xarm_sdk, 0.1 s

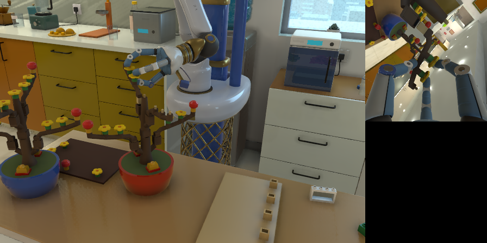R 605 22 315, 80 -56 -20, 28 6 96, 42, tips 0 -29 147, 24 14 147, -25 15 147. Base. Camera 1382 490 585, -84 -35 -42, -39 92 1
arm.set_servo_cartesian([605.0, 21.7, 315.2, 101.8, 12.0, 57.4])
arm.set_gripper_position(250)
arm.move_thumb(0.0, -29.4, 147.0)
arm.move_index(23.9, 14.3, 146.6)
arm.move_middle(-25.0, 15.5, 147.0)
base.move(0.0, 0.0, 0.0)

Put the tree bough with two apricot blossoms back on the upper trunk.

arm.set_servo_cartesian([604.4, 21.8, 314.0, 101.8, 12.0, 59.4])
arm.set_gripper_position(162)
arm.move_thumb(0.0, -7.4, 138.0)
arm.move_index(13.8, 1.5, 141.4)
arm.move_middle(-11.0, -1.5, 139.0)
base.move(0.0, -0.1, 0.0)
